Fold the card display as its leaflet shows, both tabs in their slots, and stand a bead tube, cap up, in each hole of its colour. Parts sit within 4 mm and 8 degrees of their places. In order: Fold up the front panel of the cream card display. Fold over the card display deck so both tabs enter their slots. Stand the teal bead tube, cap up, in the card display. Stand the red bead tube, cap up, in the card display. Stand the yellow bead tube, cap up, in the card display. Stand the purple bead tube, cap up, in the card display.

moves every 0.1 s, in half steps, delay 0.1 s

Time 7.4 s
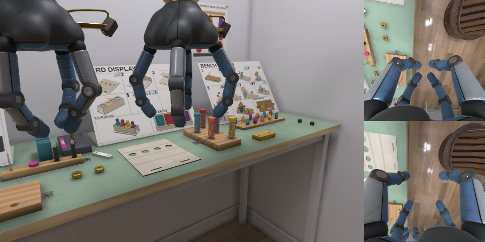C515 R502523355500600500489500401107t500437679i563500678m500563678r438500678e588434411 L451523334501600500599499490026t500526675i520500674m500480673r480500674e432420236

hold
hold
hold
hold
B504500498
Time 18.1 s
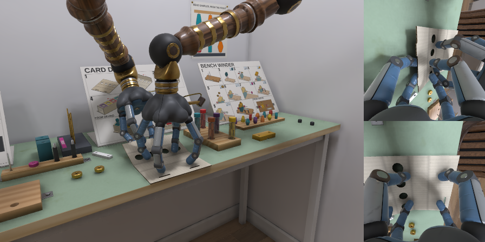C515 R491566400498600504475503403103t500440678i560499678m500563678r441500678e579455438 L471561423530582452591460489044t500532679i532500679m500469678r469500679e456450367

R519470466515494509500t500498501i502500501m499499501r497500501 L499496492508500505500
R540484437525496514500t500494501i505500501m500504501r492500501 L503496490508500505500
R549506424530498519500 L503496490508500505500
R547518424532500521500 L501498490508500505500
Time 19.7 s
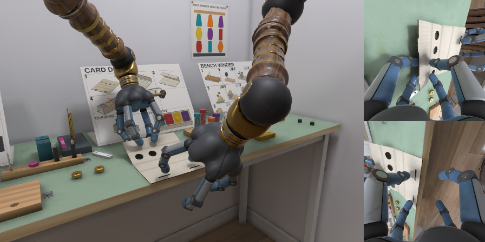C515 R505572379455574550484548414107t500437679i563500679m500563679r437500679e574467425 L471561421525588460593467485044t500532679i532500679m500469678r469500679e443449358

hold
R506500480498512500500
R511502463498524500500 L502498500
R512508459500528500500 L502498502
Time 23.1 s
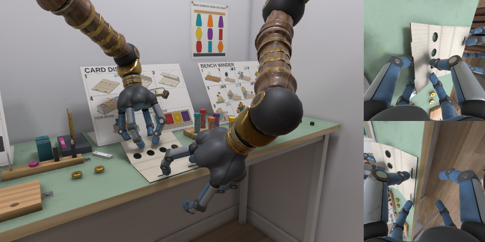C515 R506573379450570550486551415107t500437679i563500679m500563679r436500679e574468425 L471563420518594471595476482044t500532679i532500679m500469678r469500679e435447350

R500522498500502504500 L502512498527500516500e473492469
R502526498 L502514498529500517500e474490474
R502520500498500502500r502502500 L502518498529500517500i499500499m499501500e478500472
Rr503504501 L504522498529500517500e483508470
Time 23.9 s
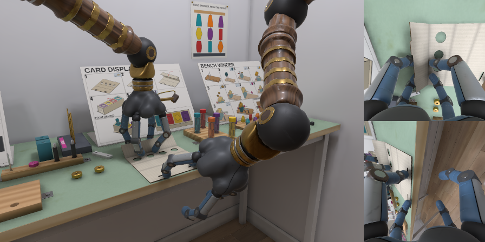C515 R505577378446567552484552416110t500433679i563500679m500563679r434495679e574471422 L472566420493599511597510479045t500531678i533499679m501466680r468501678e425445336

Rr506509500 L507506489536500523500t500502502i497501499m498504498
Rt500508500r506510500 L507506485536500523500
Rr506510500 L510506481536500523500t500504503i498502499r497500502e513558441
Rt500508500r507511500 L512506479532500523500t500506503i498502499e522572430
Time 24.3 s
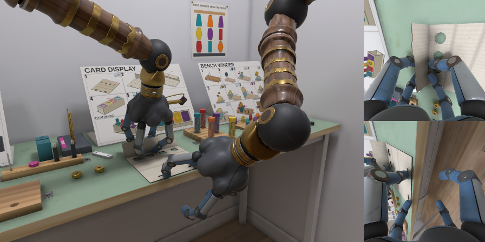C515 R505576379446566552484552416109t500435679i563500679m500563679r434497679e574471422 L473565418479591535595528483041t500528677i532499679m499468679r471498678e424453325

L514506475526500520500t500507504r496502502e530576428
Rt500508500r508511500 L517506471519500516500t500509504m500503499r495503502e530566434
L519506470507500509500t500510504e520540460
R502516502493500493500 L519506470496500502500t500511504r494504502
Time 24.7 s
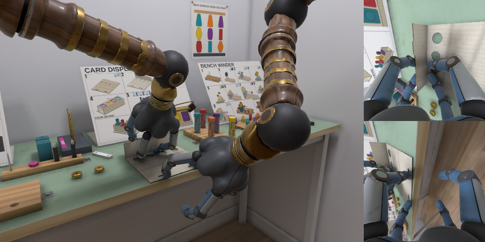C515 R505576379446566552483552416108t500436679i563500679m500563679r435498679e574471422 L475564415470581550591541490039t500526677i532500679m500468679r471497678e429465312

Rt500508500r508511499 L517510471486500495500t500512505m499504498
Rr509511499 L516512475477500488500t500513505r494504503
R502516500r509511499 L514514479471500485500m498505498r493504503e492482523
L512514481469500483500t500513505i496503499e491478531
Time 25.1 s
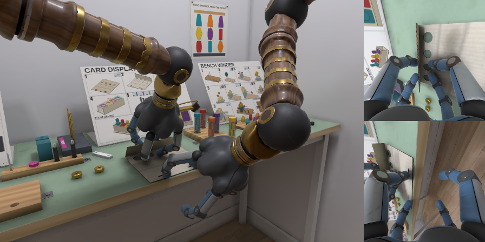C515 R505576379446566552483552417107t500437679i563500679m500563679r435499679e574471422 L478564410475587541593534486044t500530679i533499679m502467679r470499679e427463313

Rt500508499r510512499 L512516483466500481500t500512504m497506498
L512518483464502479500i494504498m495507498
Rr510512498 L509520485466502481500i493505497m494507497
Rr511512498 L507518489469500483500r494503501
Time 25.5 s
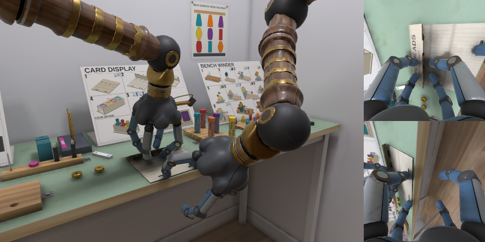C515 R505576379446566552483552416107t500437679i563500679m500563679r435499679e574471422 L480565407488597521597517480043t500531679i532500679m502469679r469500679e426458319

L505518492477500488500m496504498e506492529
Rt500507499 L502512496485500493500t500513503i500501500m498499500r492502501
L496486504483500490500t500520502i508500501m499491501r487501501
Rr512511498 L488460517475500486500t500525501i516500501m499482501r481500500
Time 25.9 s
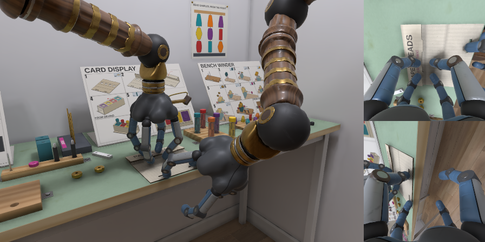C515 R505576379446566552483552416106t500437679i563500679m500563679r435500679e574471422 L480565406496600507597505478047t500538681i529502677m498472677r463503680e426456324

Rt500507499 L482448541469500483500t500515498i525499501m500474501r486498499
L483460555468500481500i530499500m501471500r487498499e523470582
Rr513512498 L489488557468500481500t500504498i521498500m502481500r490498499
L492512549468500481500t500502499i509499501m502491501
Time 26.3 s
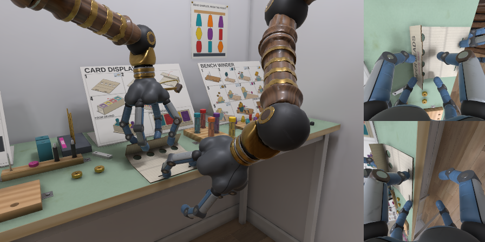C515 R505576379446566552483552416107t500437679i563500679m500563679r435500679e574471422 L477557414509598485597488479094t500558680i556501678m498444678r446501679e430450339

L503528530468500479500m502499501
L509532515470500481500i498499501m501501501
Rr514511498 L510524503470500481500
L506510499473500484500
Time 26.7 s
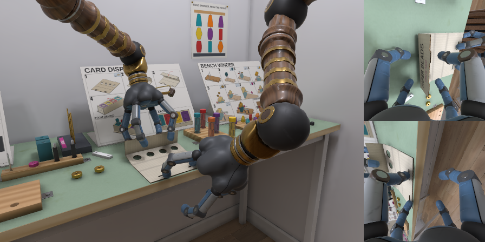C515 R505576379446566552483552416106t500437679i563500679m500563679r435500679e574471422 L478562420524589462593468484100t500560679i560500679m500440679r440500679e446454356

L505506494483500490500
hold
Rr515511498 Li503499500m502498501
Rt500506499 Li504499501m502497501
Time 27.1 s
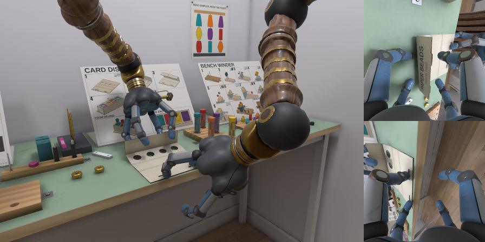C515 R505576379446566552483552416106t500437679i563500679m500563679r435500679e574471422 L478562420530583453591461488098t500560679i557501678m499442678r440500679e452454360

L503506492498500500500
L508500483492500495500i505499501m502496501
Rt500506500r516511498 L515494471487498491500
L519488462491498493500m502496501e489504487
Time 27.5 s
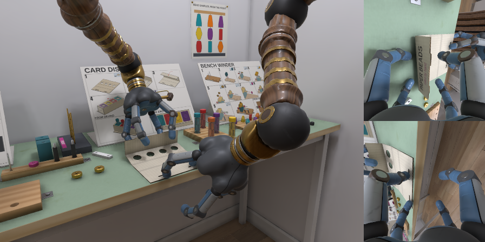C515 R505576379446566552483552416106t500437678i563500679m500563679r435500679e574471422 L479561418532581451590458489099t500560679i559500678m500441678r440500679e452455360

L520482458497498494500i503499501m501496501e465502467
L515470463499496488500i501500501m500499501
L508462473498494480500i499501500m499501500
Rr517511498 L506466474498498474500m499503499
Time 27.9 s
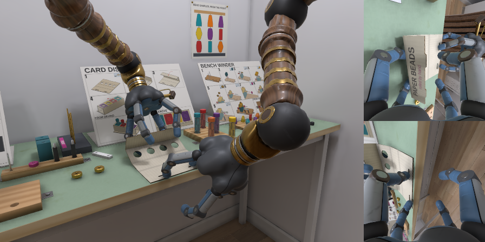C515 R505576379446566552482552416107t500437679i563500679m500563679r436500679e574471422 L483556410539578450587452493103t500560679i564498680m502437680r440500679e444456351

L506476474500502472500i496502499m498503499
L506488474500506476500i494502499
L506496476498510482500i493503499m498502500
L508498481497512490500i492503499
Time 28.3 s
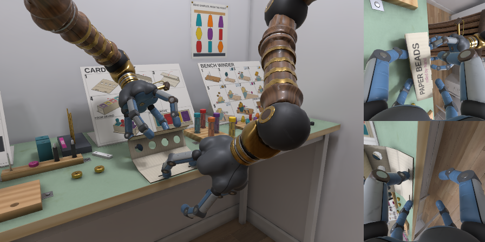C515 R505576379446566552482552416107t500437679i563500679m500563679r436500679e574471422 L485552405551570450577437490101t500560679i565498679m501440679r440500679e442459346

Rr517511497 L507500485498510496500i491504499
L507498489i490504499m499502500
L505496490498500498500
L503492490501498494500i490503499
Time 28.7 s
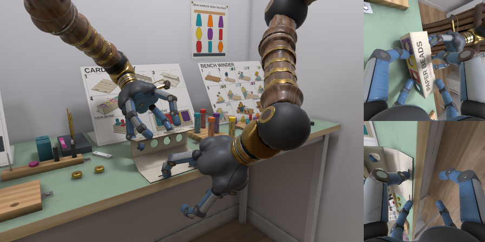C515 R505576379446566552482551416107t500437679i563500679m500563679r436500679e574471422 L485551404551568448574434487099t500560679i563500679m499441679r440500679e441459345

Rr518510497 L503488488503500492500i490502499
Rr518510496 L505486484505504492500
L506488482503508492500i492502499m500499500e493496491
L510490479502512496500e494494499
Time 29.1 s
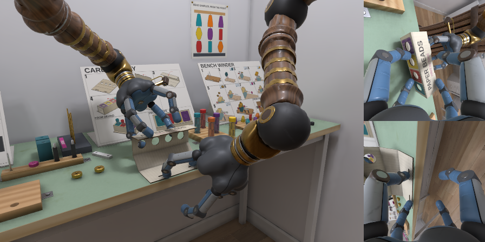C515 R505576379446566552482552416107t500437679i563500679m500563679r436500679e574471422 L486548402555567450571431485099t500560679i558500679m499441679r440500679e438460341

L512492481502512502500i495502500
L509496487500508502500m501499500
Li497501500
Rr519510496 Li498500500
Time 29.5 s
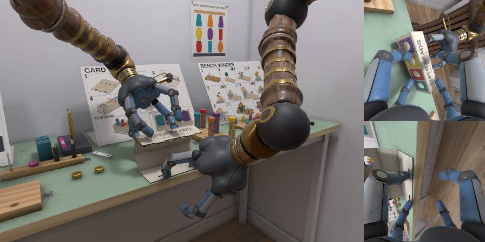C515 R505576379446566552482552416107t500437679i563500679m500563679r436500679e574471422 L487547399552568447570431480100t500560679i556501679m500441679r440500679e437459340

Li499500500
L502496496500500500500
L504484496500494502500i500500499
L504472496500486500500i500501500
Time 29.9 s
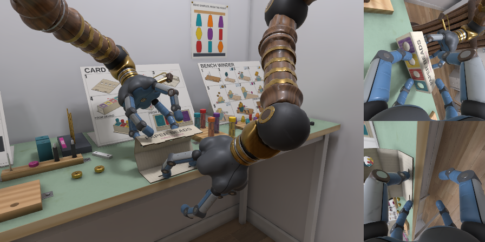C515 R505576379446566552482552416107t500437679i563500679m500563679r436500679e574471422 L487546398552568448570431480100t500560679i557500679m500440679r440500679e436459339

L503462494505484494500
L501462492509488491500i501501500m499501500
Rr520510496 L501476492507502493500i502500500
L503488492500516496500i502499500m498503500
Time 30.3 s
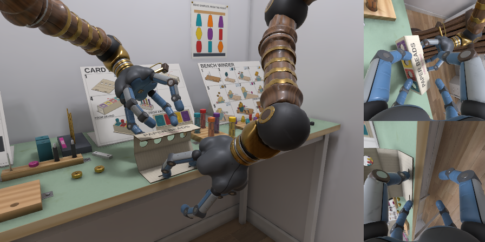C515 R505576379446566552482552416107t500437679i563500679m500563679r436500679e575471422 L488539398559568456569430483102t500560679i557501679m502438679r440500679e432460330

Rr520510496 L505494494498522498500i502499500m497504500e507484537
L505496494498522500500
L507498491497522508500
L509500491497522514500m497505499
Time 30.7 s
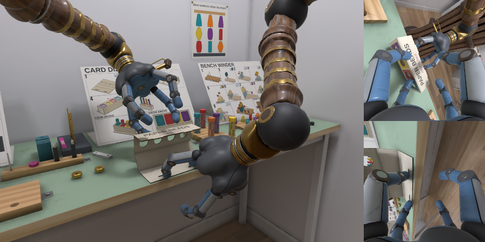C515 R505576379446566552482551416107t500437679i563500679m500563679r436500679e574471422 L488538396551568447565429473102t500560679i559500679m501438679r440500679e433457337

L511502491497522516500
L511502489495522516500m497505499
L515506487496514520500
Rr521509496 L519508486498506524500m498504500
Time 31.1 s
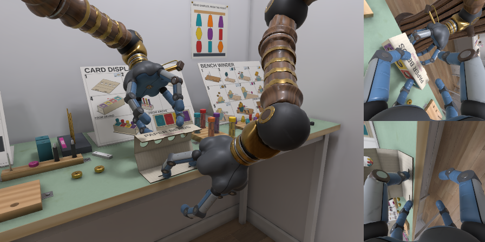C515 R505576379446566552482551416107t500437679i563500679m500563679r436500679e574471422 L489538394533571438568436463100t500560679i560500679m500440679r440500679e435454344

L519510484502504522500
L516510481505504516500e501492508
L509506487503502510500
Rt500506499 Lm500502500
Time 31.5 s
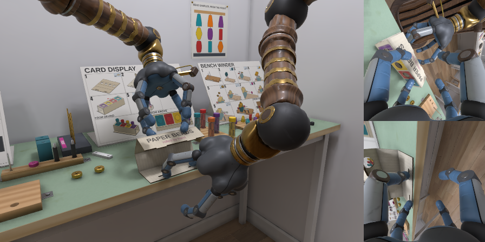C515 R505576379446566552482551416107t500437679i563500679m500563679r436500679e574471422 L492540391520577439575448460098t500560679i559502678m499442679r440500679e435452345

L502502498498500500500i502498501
Li502497501m500501500
Lm501501500
Lm501500500
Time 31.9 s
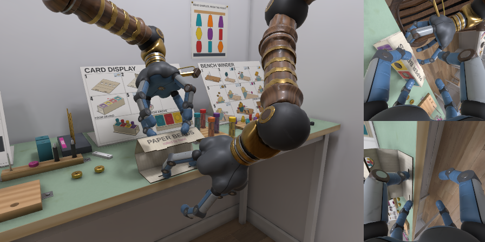C515 R505576379446566552482551416107t500436679i563500679m500563679r436500679e575471422 L492541391520577439575448459098t500560679i559501679m498442679r440500679e435452345

Rr522509496 Li503497500m502500500
Rt500505500i502500500m500502500r520509496 L502502496
R504512500501500484500t500504500r519509496 L505504494500498504500m502500500
R506508501510500477500 L509508491501498506500
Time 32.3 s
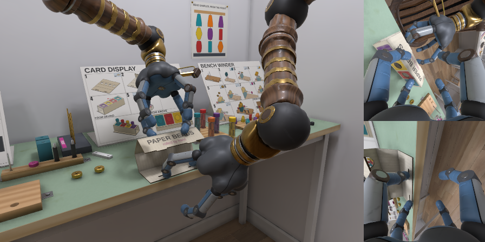C515 R505576379446566552483552416107t500437679i564500679m500564679r436500679e574471422 L492541391519577439576449460099t500560679i559500679m499441679r440500679e435452345

R506504503514500475500t500502500 L509510487501500508500m502500500
R506502503514502475500t500497500r519511497 L509508487501500508500i503497501m502500501
R504504496510512479500t500495500 L511510487501498508500
R503506490506524482500e487524463 L511512487501498508500m500500501
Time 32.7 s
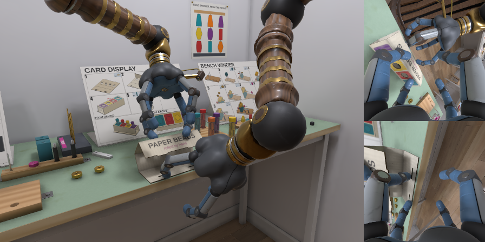C515 R506574379454566559488561422107t500438679i565500679m500565679r436499678e570472418 L494542389514579441579455458100t500560679i560501679m501440679r440500679e435452345

R503508488503528486500r519512498e490530457 L511512487501498510500i502496500
R503510488501528488500 L511512487501496508500i501496500
R503512486499530492500 L513512487499494506500m498502500
R501512488496530496500r518512498 L513512485495494506500m497502500
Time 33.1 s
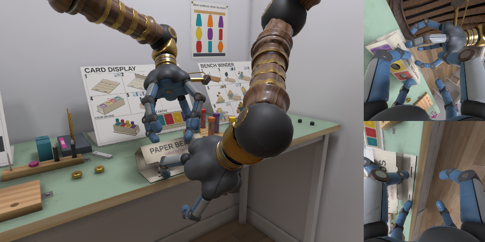C515 R506574376468567568475563426110t500435679i565500679m500565679r436500678e569479409 L496544386510581443582461458101t500560679i560500679m503439679r440500679e435453344

R503512492496520496500 L513512485492494503500
R504510498496508496500 L513510487488496501500m497503500
R506510503r517511498 L509506493490496499500
R506510503497500494500
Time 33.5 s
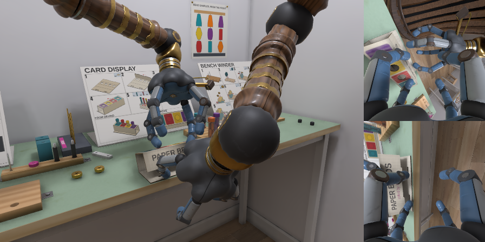C515 R505574375474567570465560429110t500435679i565500679m500565679r437501679e570481406 L498546384509579439584461463100t500560679i560498679m499440679r440500679e438455346

Rr516510498 Li501500500
Lm501501500
Rr515510498 Li500501499
R506510501497502494500 L500498496497498492500m501500499
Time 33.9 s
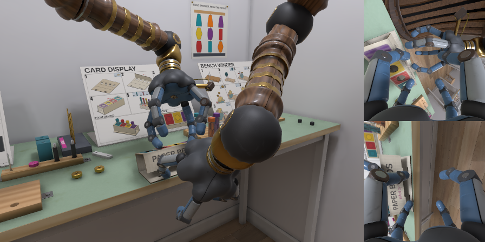C515 R506574375473567569465560428110t500435679i565500679m500565679r436501679e571481407 L498546384510578438584460464099t500560679i561498679m498441679r440500679e438455346

R506510501494502495500r515509499 L500496496495496484500m502500500
R504510500494498499500r515509499 L499496494496492478500i500501500m502499500
R504510502494496503500r515509499 L499494494496486474500e487514467
R506510501492490505500r514508498 L498496496496478478500
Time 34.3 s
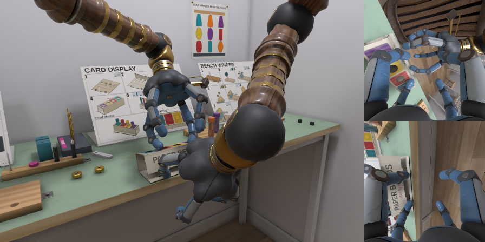C515 R505574375469567567463556426110t500435679i565500679m500565679r437501680e572480409 L498545383525574437579448469099t500560679i560499678m499441678r440500679e435457340

R508510501492486505500r513508498 L500498500495470486500m502499500
R508510499494488501500 L504502504493470493500
R506508499496494498500r511508497 L505502506492476499500m502497501
R506508499496496496500r511507497 L506504505492478501500
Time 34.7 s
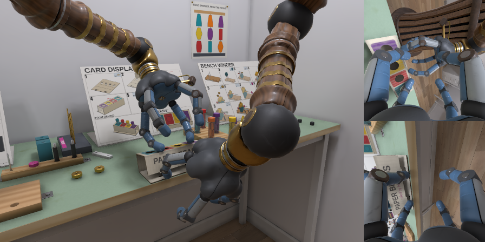C515 R506575375460568562465551421110t500435679i565500679m500565679r437501680e574478413 L498544384541570441581442488098t500560679i560499678m500442678r440500679e434461334

Rr510507497 L506504505492480503500
R504508496 L504502502496486502500m501496501
Rr511507498
Lm501496501
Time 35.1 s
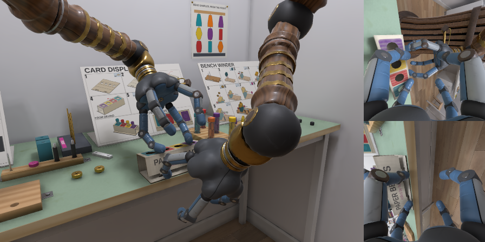C515 R506576375460568561466551421110t500435679i565500679m500565679r436500679e574478414 L499545385545568443582444498099t500560679i560499678m501441679r440500679e435462332

Rr511508498
L502500500498500500500
Rr510508498 L499500508492498501500m500496501
L497500514486494501500
L497500516486490503500m500495501
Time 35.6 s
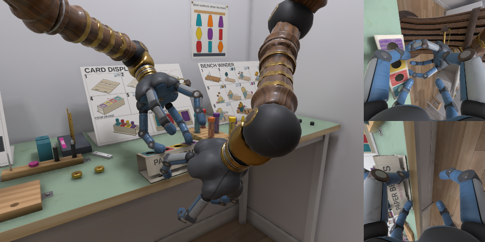C515 R506576375460568561466551421110t500435679i565500679m500565679r435500678e574478414 L499545386546566441583444501099t500560679i560499678m500442679r440500679e437462336

Rr510507499 L497502516490486505500
L499502512491482507500e505496512
L501504510491484509500m501494501
L501500508491496511500i500500501
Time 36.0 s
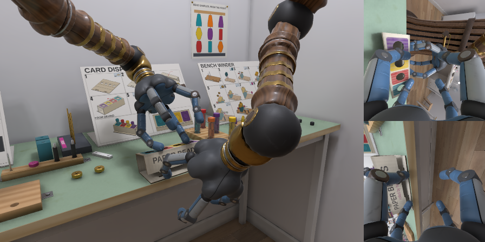C515 R506576375460568561466551421110t500435679i565500679m500565679r435500678e574478413 L498545389549563440584448515100t500560679i559501678m500441679r440500679e438461338

L503498508493510513500
L499500508499524508500m501498500
R504506496 L494502505502532498500i503497501m500503499
R504508496 L490502505505536494500
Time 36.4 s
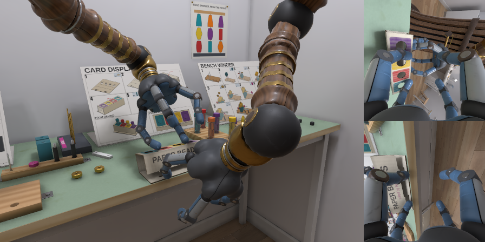C515 R506576375460568561466551421110t500435679i565500679m500565679r435500678e574478413 L498545391539564434588454507104t500560679i557502678m501436680r440500679e442458347

Rr510508500 L488502505505538492500i505496501e524482546
R502508496 L488504505503538492500m500502500e526472552
L489504507503536492500i505496501e525466554
Rr511509499 L489504509503536492500i505496501e528472549
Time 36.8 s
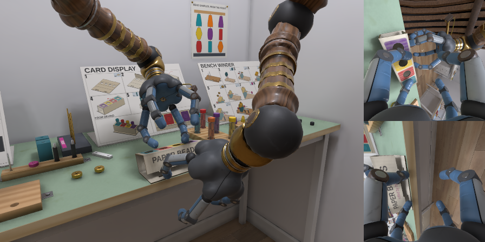C515 R506576375459568561466551421110t500435679i565500679m500565679r434499679e574478413 L494545392524564427584448482101t500560679i558502679m500440679r440500679e446453357

L489504509503534494500i506496501
L494502503500520498500
L498500500500506500500i505495501
Rr511510498
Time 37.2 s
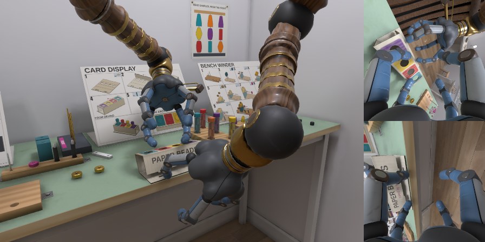C515 R506576375459568561466551421110t500435679i565500679m500565679r434499679e574478413 L492546393512564424576445466100t500560679i559501679m500440679r440500679e449451361

hold
Rr512510498
hold
L500502500500504500500i504497500
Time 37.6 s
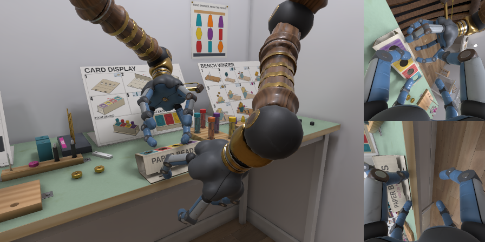C515 R506576375459568561465551421111t500435679i565500679m500565679r434499679e574478413 L492546393512564425576445465100t500560679i560500679m500440679r440500679e449451361

Rr512510498 L496504504501518494500e520488526
Rr512511498 L493506507501530488500e529476539
L491508511500532482500e533484535
L489510509498526478500
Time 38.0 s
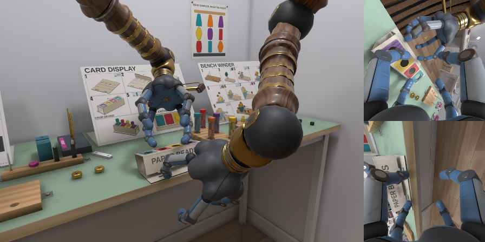C515 R506576375460568561465551421110t500435679i565500679m500565679r434499679e574478413 L491547395505564424566440454100t500560679i560499679m500440679r440500679e453447367

Rt500501501 L490512505498518476500
L494510499500508478500i503498501
L499506492501498486500
L503504486501492494500
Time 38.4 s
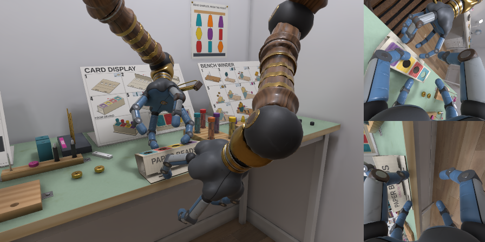C515 R506576375460568561465551421111t500435679i565500679m500565679r434500679e574478413 L489549396508563422549430448100t500560679i560498679m500440679r440500679e454449366

Rr512511499 L507502485500494498500i503500501
Rt500501499 L509500485502500498500
L509500485
L509500485502500500500i503500501m499500500
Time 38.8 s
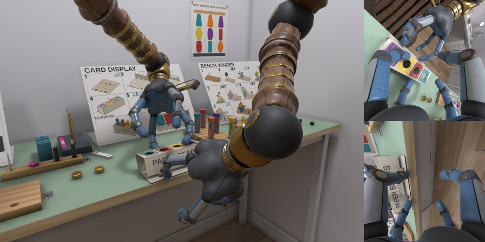C515 R506576375460568561465551421111t500435679i565500679m500565679r434499679e574478413 L490549394511564424549429448100t500560679i560499679m500440679r440500679e451450363

L509500487502498502500
Rr513512498 L507500489
L505502490500500502500i502500500m500501500
hold
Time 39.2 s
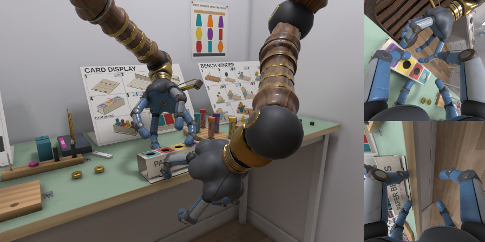C515 R506576375459568561465551421110t500435679i565500679m500565679r434500679e574478413 L491549392511565425550431448101t500560679i561500679m500440679r440500679e449450362

L502500496
L502500496
hold
Li501499500
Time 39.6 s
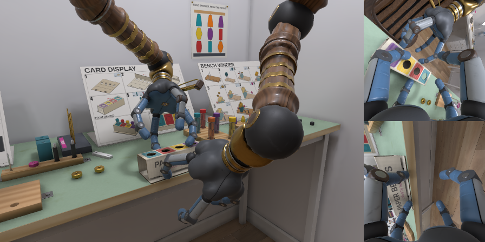C515 R506576375459568561465550421110t500435679i565500679m500565679r434500679e574478413 L491549391511565425550431448101t500560679i561500679m500440679r440500679e449450362

Lm501502500
L502500496
L503500494
L503500492
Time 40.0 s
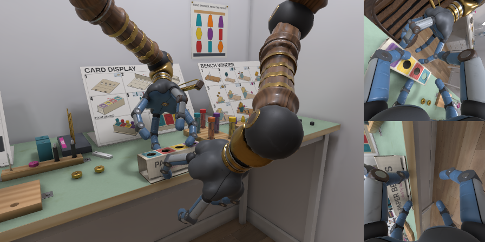C515 R506576375459568561465550421110t500435679i565500679m500565679r434500679e574478413 L492549391511565425550431448100t500560679i560500679m500440679r440500679e449450361

L505500492500498502500
L505502494500498504500i500499500
L505502494499498508500e507494509
R502504498496500498500 L505502494499498508500i500498500
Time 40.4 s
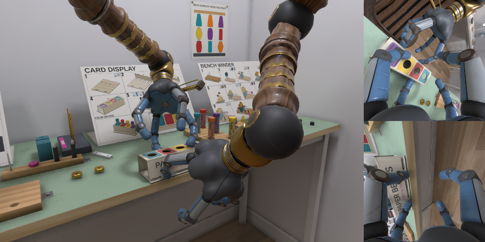C515 R506576375459568561465550421110t500435679i565500679m500565679r434500679e574478413 L492549390510565425552432448100t500560679i560502679m500440679r440500679e449450362

R500500496492500503500 Li500497501
R498498496492502505500r513510498 L500502498500500502500i500496501
R494498499494508503500r501498500 L500500498
R494500499496512502500r491491502 Lm500502499
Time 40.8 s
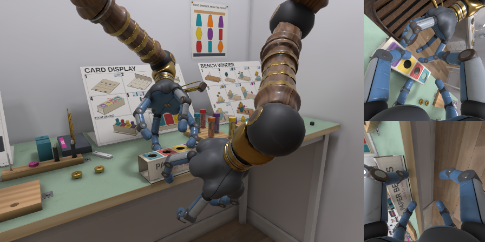C515 R506575374458568559462546420112t500433679i565500679m500565679r446511677e576478414 L492549390509566425554434448100t500560679i560502679m500440679r440500679e449449362

R496500500498512500500r489490502 Li500495500
R498502500498508500500r491496501 Li500495500
R496500504500508500500r492495501 Li500494500
R496500504500508500500
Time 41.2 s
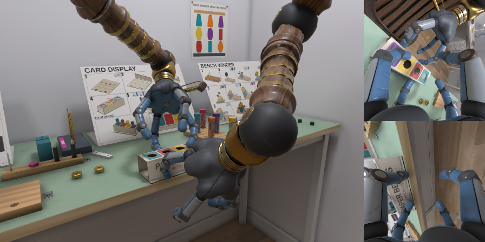C515 R505576374462569562456545422110t500435679i565500679m500565679r438502679e576480411 L492549390509566425554434448100t500560679i559501679m500440678r440500679e449449362

R496500502500506500500t500499500 Lm501503500
R498498502500504500500r496497500 Li502495501
L502502496500500504500
Rr496497500
